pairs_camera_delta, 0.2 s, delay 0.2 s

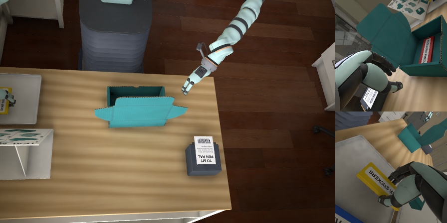R -615 -35 1189, -21 41 89, 98 5 21, 36, tips 13 15 104, 18 64 105, 3 65 105. L 77 -90 1257, -35 57 75, 53 -54 65, 25, tips 12 -20 105, 18 -58 105, 3 -58 105. Base. Camera 1221, 19 -41 -89

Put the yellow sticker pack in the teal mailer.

R: position x=+79 y=-15 z=-19 rotation rx=-3.1 ry=+7.4 rz=+14.7 grip=-15 thumb thumb_x=+1 thumb_y=+18 thumb_z=-4 index index_x=+0 index_y=-13 index_z=-3 middle middle_x=+0 middle_y=-8 middle_z=-2 | L: position x=+0 y=+0 z=+0 rotation rx=+0.0 ry=-0.1 rz=+0.0 thumb thumb_x=+0 thumb_y=+0 thumb_z=-1 index index_x=+0 index_y=+0 index_z=+0 | base forward=+0 left=+0 turn_left=+0.0
